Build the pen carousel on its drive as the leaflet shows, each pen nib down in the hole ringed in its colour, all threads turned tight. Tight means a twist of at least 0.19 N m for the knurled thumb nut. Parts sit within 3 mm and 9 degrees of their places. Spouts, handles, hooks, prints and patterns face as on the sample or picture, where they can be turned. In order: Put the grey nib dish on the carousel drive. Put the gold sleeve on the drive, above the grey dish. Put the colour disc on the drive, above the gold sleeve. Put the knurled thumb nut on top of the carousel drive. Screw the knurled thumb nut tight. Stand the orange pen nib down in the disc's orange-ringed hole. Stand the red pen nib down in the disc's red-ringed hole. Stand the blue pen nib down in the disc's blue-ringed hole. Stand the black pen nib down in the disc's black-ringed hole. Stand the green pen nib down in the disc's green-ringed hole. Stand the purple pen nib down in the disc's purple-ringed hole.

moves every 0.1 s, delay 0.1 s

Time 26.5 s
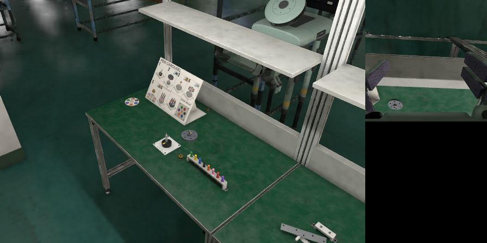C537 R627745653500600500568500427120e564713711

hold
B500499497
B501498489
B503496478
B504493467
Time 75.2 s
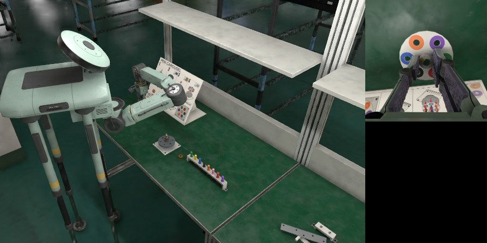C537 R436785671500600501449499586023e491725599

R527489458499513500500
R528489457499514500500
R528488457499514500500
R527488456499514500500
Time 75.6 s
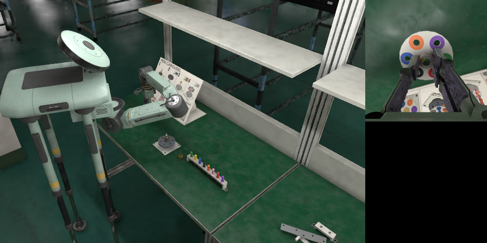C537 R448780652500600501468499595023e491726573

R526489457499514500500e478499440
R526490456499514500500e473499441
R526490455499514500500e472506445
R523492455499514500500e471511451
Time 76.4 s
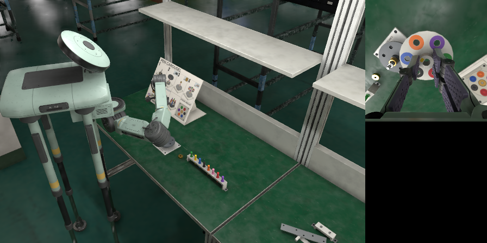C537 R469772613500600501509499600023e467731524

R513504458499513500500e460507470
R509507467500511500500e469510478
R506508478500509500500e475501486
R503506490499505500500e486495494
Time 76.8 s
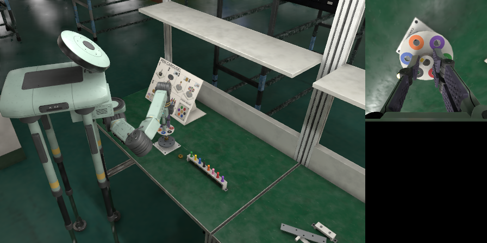C537 R475774595500600501528499596023e449732511

hold
hold
hold
R500503500
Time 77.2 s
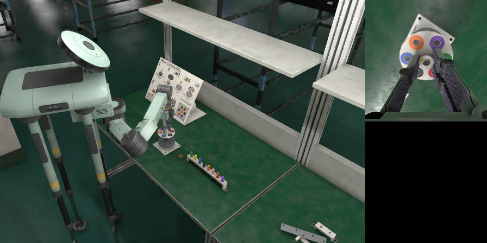C537 R476776593500600500533500595023e445731509

R500507501
R500510501
R500511500
R500512500
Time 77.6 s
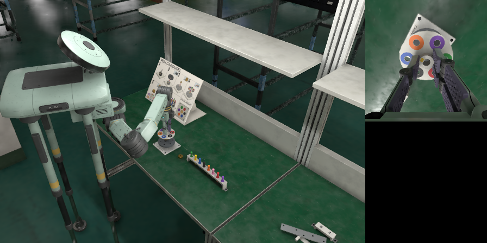C537 R476778593500600500533500595023e446732509

R500512500
R500510500
R500508500
hold
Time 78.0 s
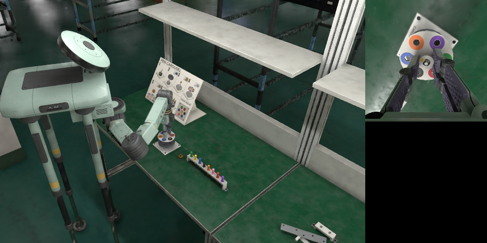C537 R476784593500600500533500595023e446735509

hold
R500501500500500500512
hold
R500500500
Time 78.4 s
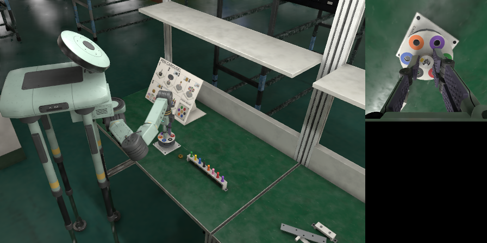C537 R476784593500600500533500595024e446735509

hold
hold
hold
R500488500
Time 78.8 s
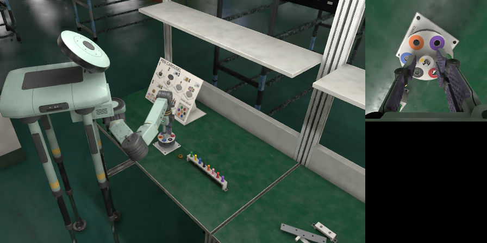C537 R476784593500600500533500595036e446735509

R500477500
R501473498500498500500
R504476495500496500506e496490501
R509484488500491500500e491493498
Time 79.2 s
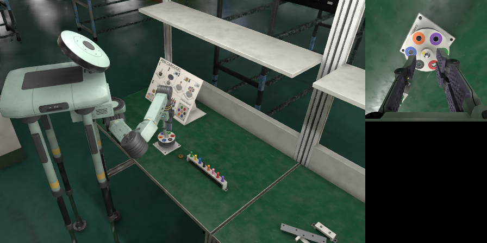C537 R476775592500600500531500595036e445732509

R515493481500486500500e487497495
R521502474500483500500e482499493
R524509469500483500500e482504492
R525518468500483500500e483506492
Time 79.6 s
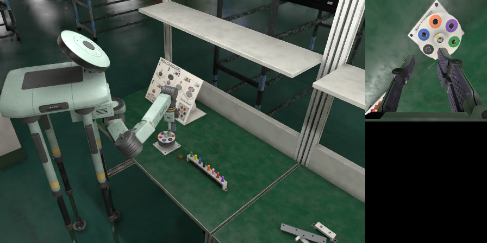C537 R484773583500600500510500600042e440731507

R526526467500482500500e486508493
R522533472499482499500e492519492
R517538478499483499500e497525493
R511535486499485499500
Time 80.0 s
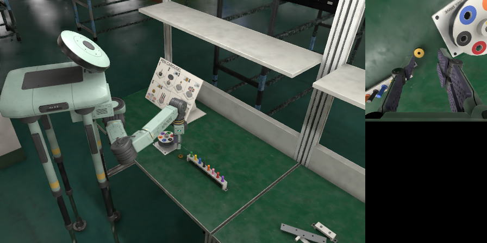C537 R494785570499600500483499599042e434736504

R505526493500488499500
R502514498500493499500
hold
hold
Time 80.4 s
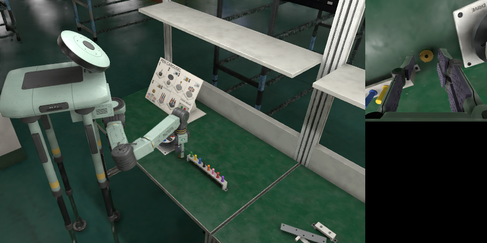C537 R496795567500600500469500595042e434744502

hold
R500506500
R500513500
R500515500
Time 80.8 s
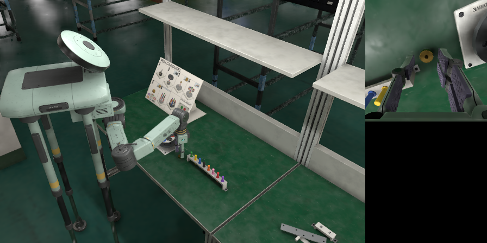C537 R496797567500600500469500595042e434744502

R500513500500500500475
R500508500
R500503500
hold
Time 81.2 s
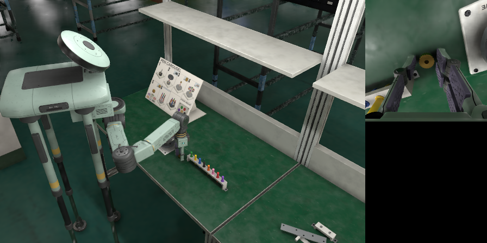C537 R496801567500600500469500595033e434747502

hold
hold
hold
hold
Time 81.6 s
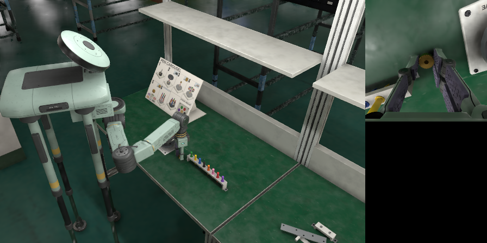C537 R496801567500600500469500595026e434747502

R499489502500499500500
R497476505500496500500
R492462510500490500500
R487453516500485500500
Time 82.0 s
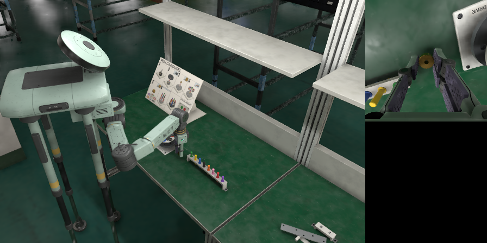C537 R495794569500600500465500594025e434745502

R482453523500483500500
R479459528500482501500
R477472530500481501500
R477487529500481501500
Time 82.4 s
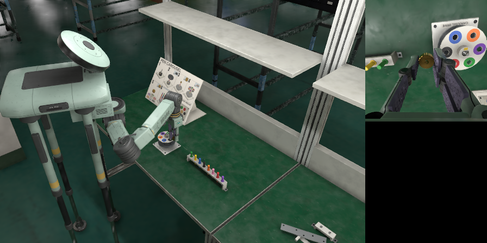C537 R487775579501600500442501582025e438736505

R478497529500481501500e517496508
R481504526500482501500e516498507
R485507520501484500500
R489508513501488500500
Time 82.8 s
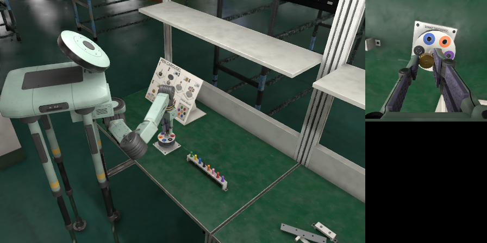C537 R477775591500600500421501561025e446734509

R495505506
R499502502500498500500
R500500500
hold
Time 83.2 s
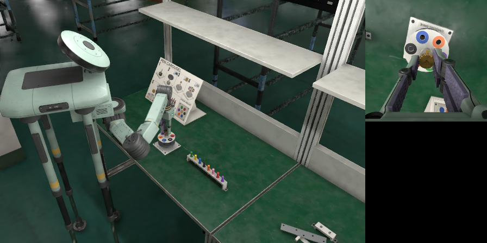C537 R476777593500600500417500556025e447735509

hold
R500502500
R500504500
R500506501
R500506501
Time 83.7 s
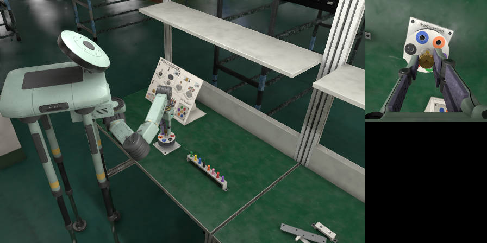C537 R476777593500600500417500556025e447736509

R500506500
R500504500
R500502500
hold
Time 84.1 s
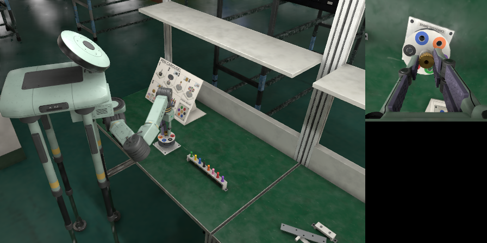C537 R476780593500600500417500556025e448737509

R500502500500500500500
hold
R500502500500503500500
R500501500500517500500
R500501500500532500500e489481500
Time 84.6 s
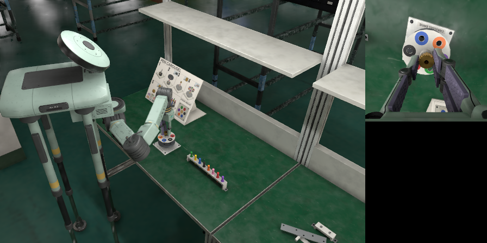C537 R476780593500600500420500560025e448737509

R500501500500544500500
R500500500500552500500e483469503
R500500500500555500500
R500500500500555500500e491484502
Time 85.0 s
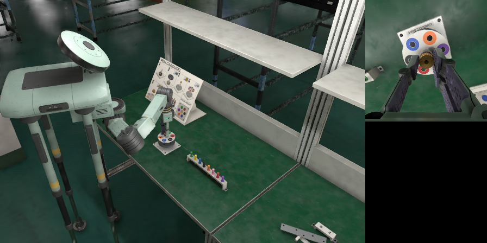C537 R476780593500600500476500597025e442726510

R500500500500556500500e500500500
R500500500500555500500e503505499
R500500501500556500500e501502499
R500500501500555500500e501500500
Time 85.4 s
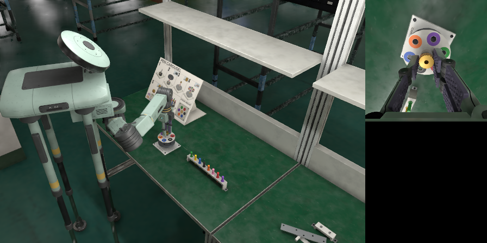C537 R476780593500600500556500583025e440723510

R500500501500555500500e500499500
R500500501500554500500e499498500
R500500501500556500500e500499500
R500500501500555500500e502503499
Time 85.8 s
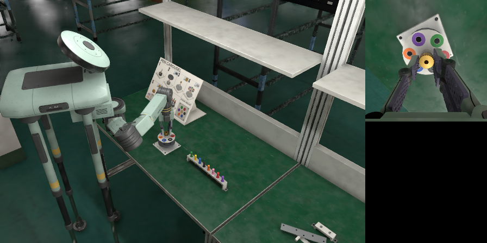C537 R476780593500600500599500514025e440723510

R500500501500555500500e503504499
R500500501500554500500e499497501
R500500501500554500500e499497501
R501500501500555500500e501501500
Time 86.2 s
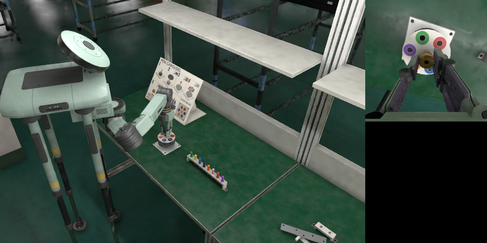C537 R476780593500600500577500436025e440723510

R501500501500555500500e501501499
R501500501500555500500e501500500
R501500500500555500500e503504500
R501500500500556500500e500499501
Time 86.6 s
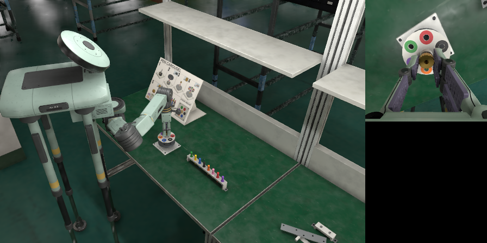C537 R476780593500600500506500400025e440723510

R501500500500556500500e498496501
R501500500500555500500e501500501
R501500500500555500500e503504500
R500500500500554500500e499498501
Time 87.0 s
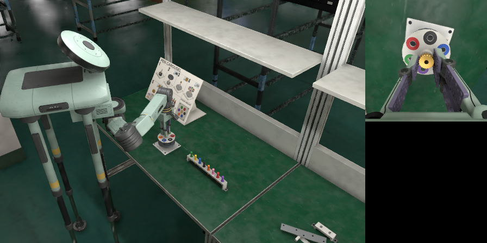C537 R476780593500600500430500429025e440723510

R500500500500548500500
R500500500500540500500e493487503
R500500500500524500500
R500500500500508500500
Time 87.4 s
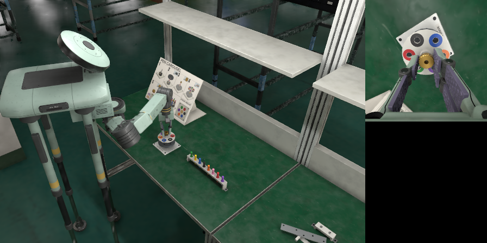C537 R476780593500600500401500488025e438719511

Re502502500
hold
R500500500500500500500
R500500500500500500510
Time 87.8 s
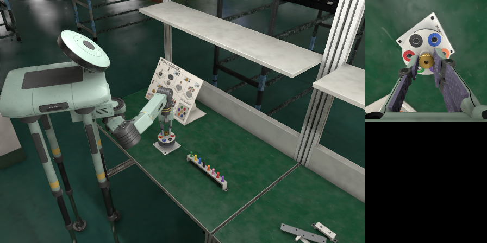C537 R476780593500600500401500489025e438720511

R500500500500498500508
R500500500500493500500
R500500500500480500500
R500500500500468500500
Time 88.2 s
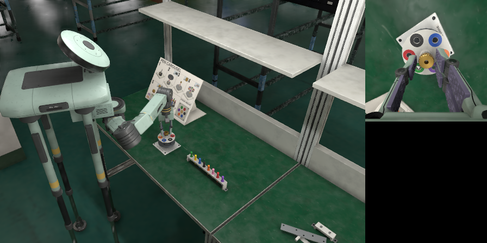C537 R476780593500600500402500481034e439720511

R500500500500457500500
R500500501500449500500e518531498
R500501501500445500500e517529499
R500501500500445500500e508514500
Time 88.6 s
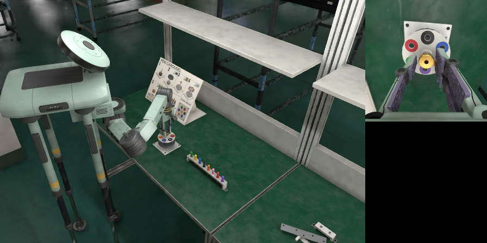C537 R476780593500600501436500424034e444731509

R500500500499445500500e503502500
R499500500499444500500e502500501
R500500500500445500500e499499500
R500500500500445500500e498498499
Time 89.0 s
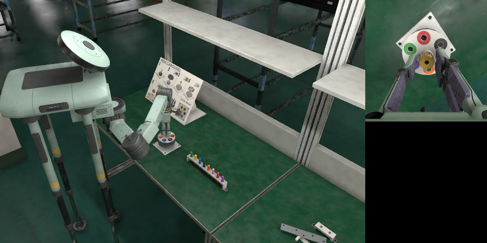C537 R476780593500600500514500401034e447734509

R500500500500446500500e500501499
R500500500500444500500e499500499
R500500500500445500500e498499499
R500500500500446500500e500500500
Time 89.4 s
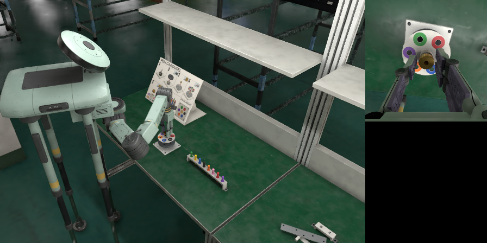C537 R476780593500600500582500443034e446734509

R500500500500446500500e500500500
R500500499500444500500e498498500
R500500499500444500500e501504500
R500500500500444500500e501503500
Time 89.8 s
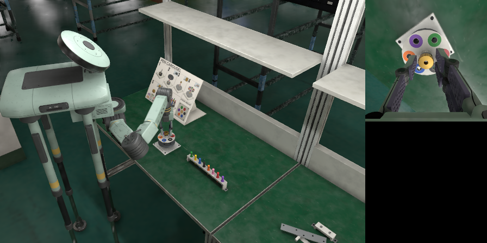C537 R476780593500600500598500522034e446734509

R500500500500445500500e498497500
R500500500500444500500e501502500
R500500500500446500500e501501500
R500500500500446500500e499497501
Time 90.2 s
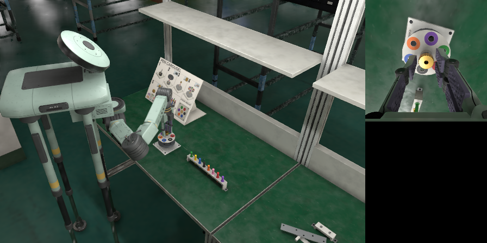C537 R476780593500600500550500587034e446735509

R500500500499444500500e502500501
R500500500500445500500e500499501
R501500500500445500500e501502500
R500500500500446500500e501502500
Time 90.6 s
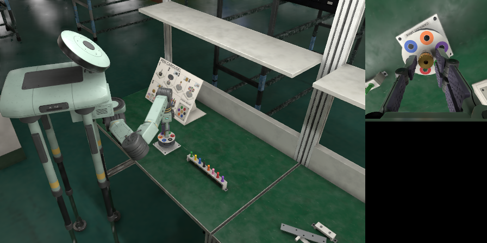C537 R476780593500600500469500595034e446735509

R500500500500453500500
R500500500500463500487e508514501
hold
R500500500499500500500
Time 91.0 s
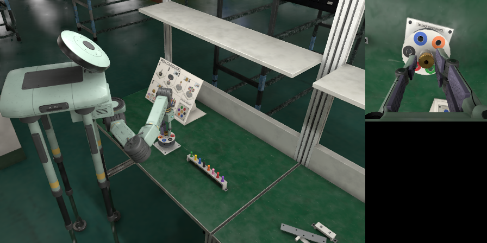C537 R476780593500600501419500559033e448739509

R500500500499518500500
R500500500500532500500
R500500499500543500500e485476499
R500500500500551500492
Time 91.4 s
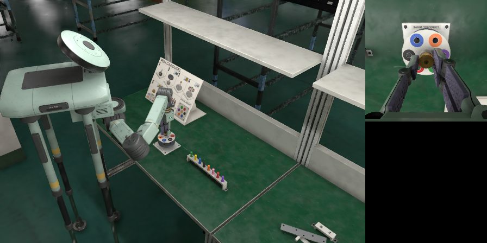C537 R476780593500600500443500582026e447735509

R499500500500554500500e481468503
R499500500500554500500e487477503
R499500500500555500500e494490501
R499500500500555500500e499499500
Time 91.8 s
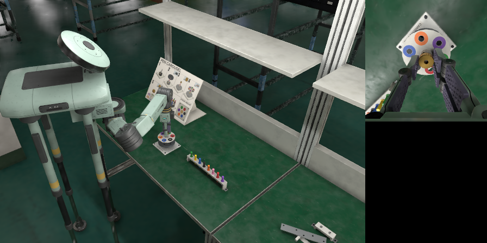C537 R476780593500600500521500598026e440723510

R499500500500555500500e502505499
R499500501500556500500e499499500
R499500501500555500500e498496501
R499500501500555500500e501501500
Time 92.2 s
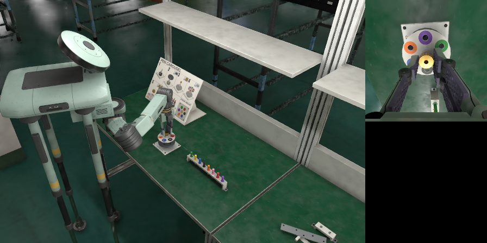C537 R476780593500600500587500550026e440723510

R500500501500554500500e503504499
R500500501500554500500e502501500
R500500501500555500500e501500501
R500500501500555500500e501499501
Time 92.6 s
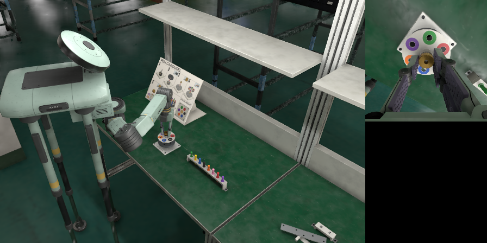C537 R476780593500600500596500471026e440723510

R500500501500555500500e501498502
R500500501500556500500e501499501
R501500501500556500500e503503500
R501500501500555500500e501498501
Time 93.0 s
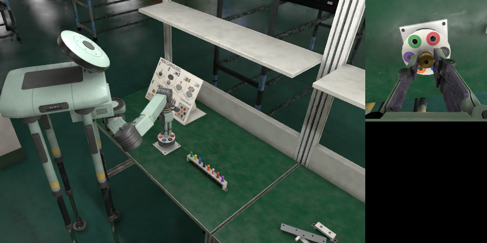C537 R476780593500600500542500409026e440723510

R501500501500554500500e499497501
R501500501500556500500e502502500
R501500501500555500500e503505498
R501500500500554500500e502501500
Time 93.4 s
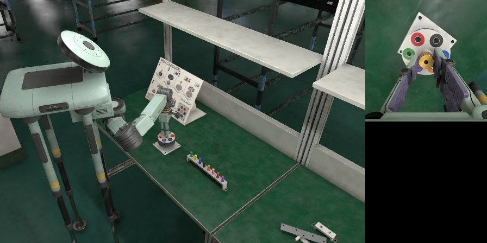C537 R476780593500600500461500408026e440723510

R501500500500554500500e501500501
R501500500500554500500e496493502
R501500500500548500500e498496501
R501500500500539500500e498496501
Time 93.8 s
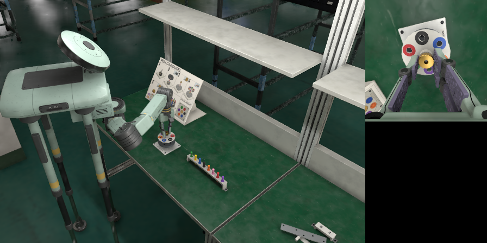C537 R476780593500600500407500463026e440722510

R501500500500522500500
hold
hold
R500500500500497500510
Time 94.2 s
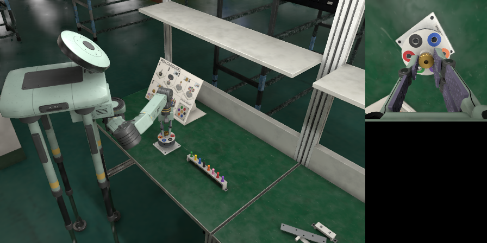C537 R476780593500600500401500490026e439720511

R500500500500492500508
R500500500500480500500
R500500500500468500500
R500500500500457500500
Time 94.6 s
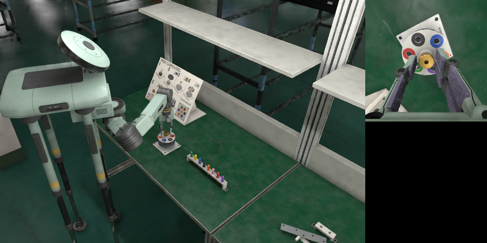C537 R476780593500600500405500469034e440723510

R500500500500449500500e518532497
R500500500500446500500e513522499
R500501500500444500500e507512500
R500500500500446500500e501502500
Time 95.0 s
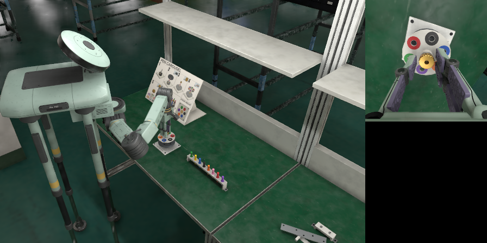C537 R476780593500600500453500412034e446733509

R500500500500446500500e502503501
R500500500500445500500e501502500
R499500500500445500500e498496500
R499500500500445500500e499498500
